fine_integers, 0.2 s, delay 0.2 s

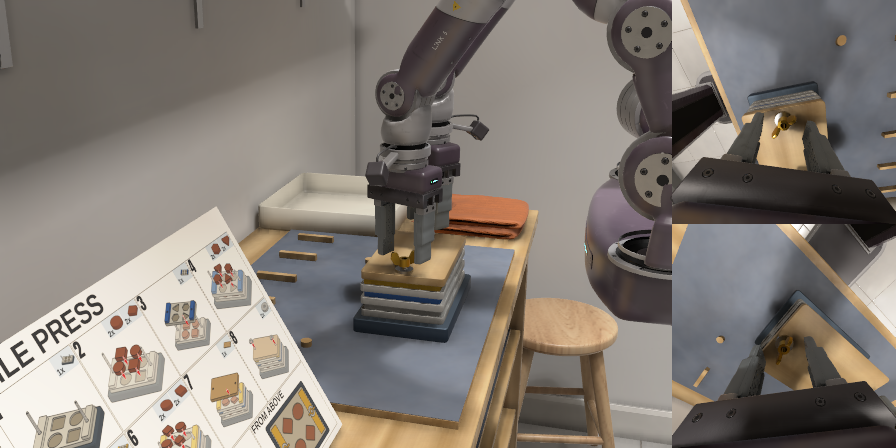R 398 -81 137, 0 -1 -100, -77 64 -1, 53. L 399 82 138, -1 0 -100, 93 -38 -1, 53. Base. Camera 151 1191 548, 29 -91 -31, -95 -30 -1
39771,-8117,13737,13303,-28427,225,5269,39881,8234,13778,-26035,-17458,35,5284,0,0,0

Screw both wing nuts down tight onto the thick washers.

39853,-8118,13695,25040,-18970,287,5269,39887,8236,13805,-14956,-27627,2,5284,9,-2,0
